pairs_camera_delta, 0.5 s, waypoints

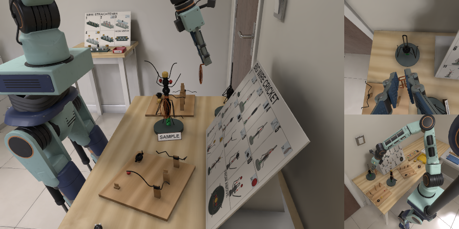R 120 -202 866, 41 75 51, 21 47 -86, 16. Base. Camera 489, -5 -87 -49

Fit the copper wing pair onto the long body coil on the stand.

position x=+37 y=-16 z=-19 rotation rx=+1.1 ry=+18.3 rz=+9.7 grip=-16 | base forward=+0 left=+0 turn_left=+0.0
